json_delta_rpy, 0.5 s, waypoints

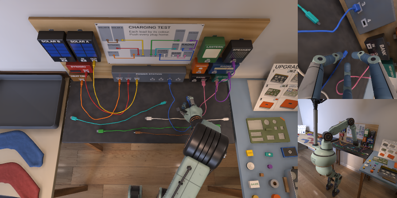R 579 -157 816, 80 13 -59, 42 -82 39, 26, tips 0 -21 147, 18 11 147, -18 11 146. Base. Camera 178 31 1877, 35 2 -94, 9 -100 1

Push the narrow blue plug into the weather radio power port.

{"arm": {"position": {"x": 5.7, "y": -2.4, "z": -5.6}, "rotation": {"roll": -0.3, "pitch": -0.1, "yaw": 1.8}, "grip": 0.18, "thumb": {"thumb_x": 0.0, "thumb_y": 0.4, "thumb_z": -0.1}, "index": {"index_x": 0.1, "index_y": 0.0, "index_z": 0.0}, "middle": {"middle_x": 0.2, "middle_y": -0.3, "middle_z": 0.1}}, "base": {"forward": -0.5, "left": 0.3, "turn_left": 0.0}}
